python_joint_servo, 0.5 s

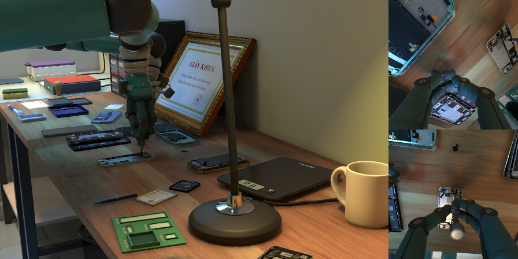R joints 117 50 -89 99 95 -77 155, 506 -70 67, 1 -1 -100, 15 -99 1, 4, tips 0 -10 145, 12 11 146, -12 12 146. L joints 104 39 -73 67 -78 90 -89, 549 66 34, -28 -12 -95, -70 -65 29, 0, tips 0 6 145, 12 -4 146, -12 -3 146. Torso joints 380. Base. Camera 71 -1256 391, 43 87 -25, 90 -45 -2
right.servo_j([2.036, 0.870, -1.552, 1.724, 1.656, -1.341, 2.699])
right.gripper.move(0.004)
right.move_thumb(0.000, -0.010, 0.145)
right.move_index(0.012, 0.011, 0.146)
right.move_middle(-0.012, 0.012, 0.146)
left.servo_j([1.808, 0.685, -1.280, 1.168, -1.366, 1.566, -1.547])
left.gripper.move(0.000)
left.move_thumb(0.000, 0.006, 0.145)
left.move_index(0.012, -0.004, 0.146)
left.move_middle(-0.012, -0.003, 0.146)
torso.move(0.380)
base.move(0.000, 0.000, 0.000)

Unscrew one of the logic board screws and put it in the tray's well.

right.servo_j([2.029, 0.871, -1.549, 1.722, 1.655, -1.340, 2.631])
right.gripper.move(0.000)
right.move_thumb(0.000, 0.010, 0.135)
right.move_index(0.012, -0.003, 0.140)
right.move_middle(-0.012, -0.004, 0.139)
left.servo_j([1.808, 0.685, -1.280, 1.167, -1.366, 1.566, -1.548])
left.move_thumb(0.000, 0.004, 0.144)
left.move_index(0.012, -0.002, 0.145)
left.move_middle(-0.012, -0.002, 0.146)
